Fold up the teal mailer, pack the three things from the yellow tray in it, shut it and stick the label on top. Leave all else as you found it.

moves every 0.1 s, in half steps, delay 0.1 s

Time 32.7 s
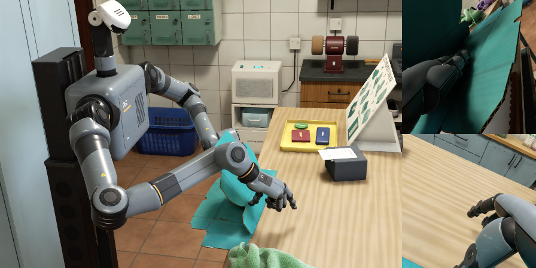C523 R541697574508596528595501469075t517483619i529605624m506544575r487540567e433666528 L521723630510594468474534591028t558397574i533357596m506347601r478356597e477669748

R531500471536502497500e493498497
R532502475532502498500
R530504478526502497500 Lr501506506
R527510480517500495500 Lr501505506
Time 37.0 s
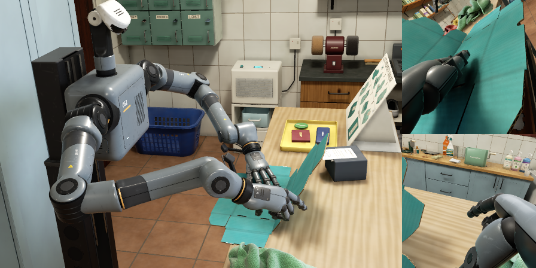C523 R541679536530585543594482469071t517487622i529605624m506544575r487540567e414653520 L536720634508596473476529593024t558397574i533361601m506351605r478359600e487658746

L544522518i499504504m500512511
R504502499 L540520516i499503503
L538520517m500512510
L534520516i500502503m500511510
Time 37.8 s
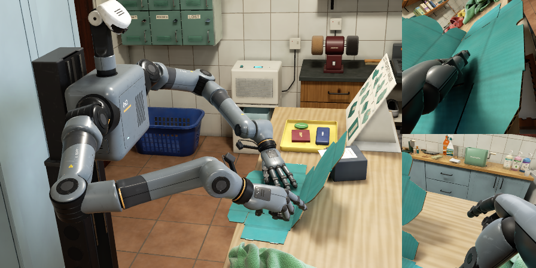C523 R541679536530585543594483469071t517487622i529605624m506544575r487540567e414653520 L549720638508596474475527593026t558397574i533360600m506349603r478356597e492655742

Li500501500
R504500499 L505516507i500501499
R504490499e500484500 L505504507i500500499m500510509e505488493
R504472499e500468500 L505486507i500500498e505472493
R502460500e500458500 L505472505i500499497e505462495
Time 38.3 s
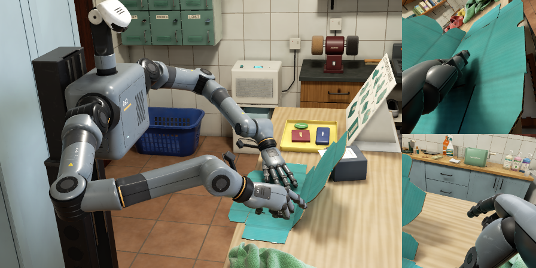C523 R541677536530585543594483469071t517487622i529605624m506544575r487540567e413652520 L550719638507597476474525593024t558397574i533361601m506351606r478356597e492654742

R500456502e502458500 L502462502i500497495m500507506e504460497
R498462502e500462500 L500462500m500498498e502462498
R498480500e500476502 L500476498i500496495m500492493e502474498
Lm500491491
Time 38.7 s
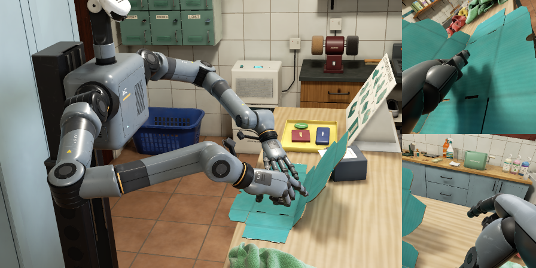C523 R541668536530585543594483469071t517487622i529605624m506544575r487540567e414643520 L550712639506598479473522594021t558397574i533361601m506357611r478356597e493645742

Lm500493492
R502500500
L500498502
Lm500499499
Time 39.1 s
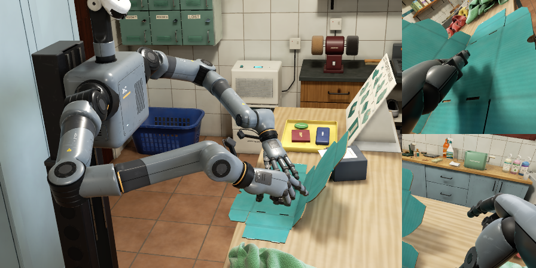C523 R541668536530585543594483469071t517487622i529605624m506544575r487540567e413642520 L550712639506598479473522594026t558397574i533360600m506348602r478356597e493644741

R494510520494500501500t500505502i499490502 L503482485504506501500
R487530556484502501500t500511502i499484500 L510452457513518502500
R482544583478502500500t500511501i499485498 L516430438516524501500
R480548592477502498500t500510500i499488492 L517424431519528502500
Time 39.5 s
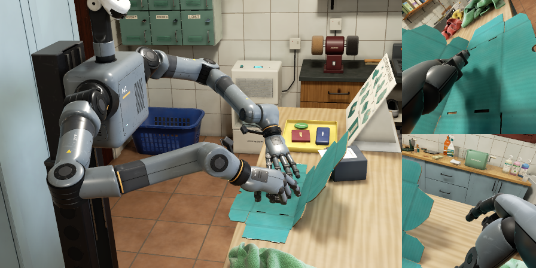C523 R539672544530588536593481470058t517494624i528592625m506544575r487540567e413644520 L551705633504599484481516597026t558397574i533360600m506347601r478356597e497642738

R475544591477502498500t500509496 L517424431519528502500
R468542586479504496500t500511490i500496493 L515424432519528502500
R460538584480504494500t500513498i500494499m500500499 L510442449515520501500
R451536583482504491500t500499501i500499499m500499500 L505470475508510500500
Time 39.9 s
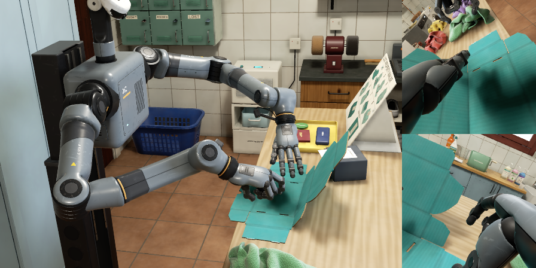C523 R533681562533592520592474471039t517508618i527583616m506544575r487540567e411656525 L555689619500600498502502600026t558397574i533360600m506347601r478356597e508636720

R447534582482504491500t500500498m500500501
R445534584482504489500t500504497i500497499m500500499
R449534582482504489500t500515496i499488498m500500497r500500497
R454536575484502491500t500500497i500501500m500501500r500500501e478540543
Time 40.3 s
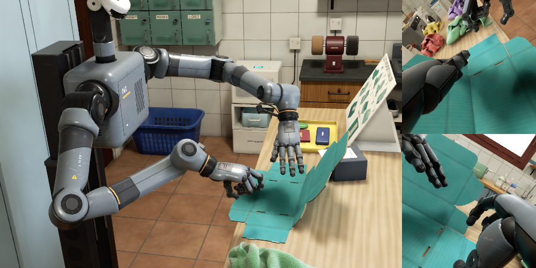C523 R522688580541591507588462472034t517512617i527580616m506544574r487540566e405669535 L555687617500600500504500600026t558397574i533360600m506347601r478356597e510634715

R464544566486502493500t500501500i500499499m500500499r500500499e485534540
R476552556489502494500t500492498i501508500m500500502r500500502e492532540
R485556550491502496500e495530538
R492556540493502497500t500496498
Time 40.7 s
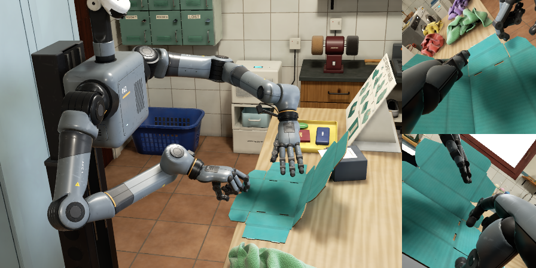C523 R515698593546589497585455474033t517513615i527579615m506544574r487540566e401677544 L555687617500600500504500600026t558397574i533360600m506347601r478356597e510634716

R498558529
R503558516
R503544505500500500500
R502522502
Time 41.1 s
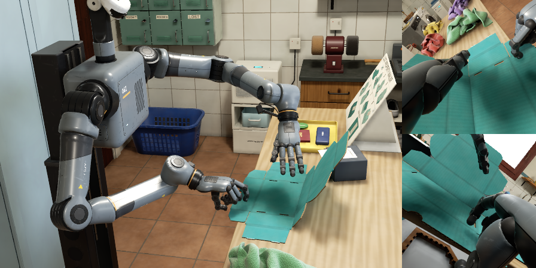C523 R515710599547588494585453474037t517510614i527582615m506544575r487540567e401682551 L555687617500600500504500600026t558397574i533360600m506347601r478356597e510634716

hold
hold
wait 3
R498496498
R496496499
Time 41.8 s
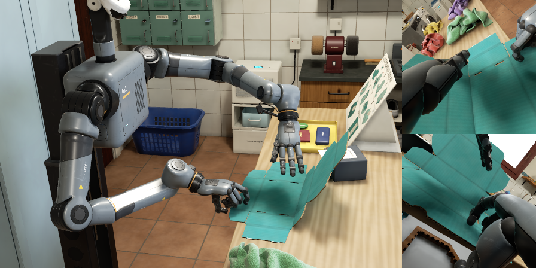C523 R515711599547588494584453474037t517510614i527582615m506544575r487540567e401682552 L555687617500600500504500600026t558397574i533360600m506347601r478356597e510634716

R496498501
hold
hold
hold
Lt507505502i500501501m500501502
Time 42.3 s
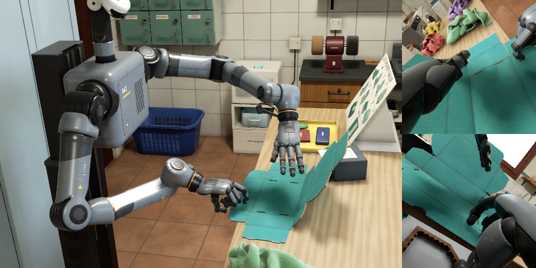C523 R515711599547588494584453474037t517510614i527582615m506544575r487540567e400682551 L555687617500600500504500600026t558397574i533360600m506347601r478356597e510634716

Lt521526517i499511511m500511511r501505505
Lt518556535i497524519m500523517r502516514
Lt490582546i497526518m500533518r502523518
Lt444592535m500532513r503528517
